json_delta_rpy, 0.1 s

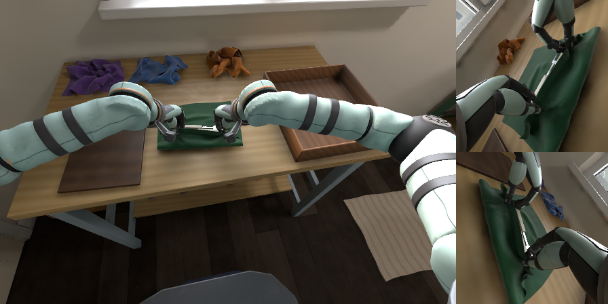R 561 -92 27, 1 0 -100, 88 47 1, 0, tips 13 37 105, 17 48 105, 3 40 106. L 581 39 25, 0 -1 -100, -85 53 0, 1, tips 13 -38 105, 18 -54 105, 3 -50 105. Base. Camera 203 -16 487, 52 -14 -84, -18 -98 5

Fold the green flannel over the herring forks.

{"right": {"position": {"x": -0.7, "y": 0.1, "z": 1.9}}, "left": {"position": {"x": -1.3, "y": 0.3, "z": 2.6}, "grip": 0.00, "thumb": {"thumb_x": -0.1, "thumb_y": -3.1, "thumb_z": 0.0}, "index": {"index_x": 0.0, "index_y": 2.0, "index_z": 0.0}, "middle": {"middle_x": 0.0, "middle_y": 1.9, "middle_z": 0.1}}}
